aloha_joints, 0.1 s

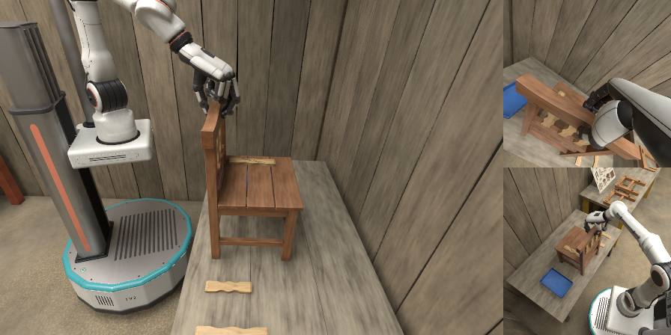R joints 57 -6 110 -134 -58 142, 417 -364 502, 1 0 -100, 95 -30 1, 26, tips 21 41 176, 34 88 178, 9 89 178, -14 61 80, -32 60 72. Torso joints 426. Base. Camera 283 -1116 780, 27 80 -53, 95 -30 4
[0.997, -0.109, 1.921, -2.341, -1.016, 2.473, 0.19, 0.021, 0.041, 0.176, 0.034, 0.088, 0.178, 0.009, 0.089, 0.178, -0.014, 0.061, 0.080, -0.032, 0.060, 0.072, 0.426, 0.000, 0.000, 0.000]

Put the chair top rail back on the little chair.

[0.998, -0.109, 1.936, -2.337, -1.000, 2.457, 0.08, 0.025, 0.072, 0.166, 0.031, 0.072, 0.173, 0.008, 0.074, 0.172, -0.014, 0.062, 0.079, -0.031, 0.060, 0.072, 0.426, 0.000, 0.000, 0.000]
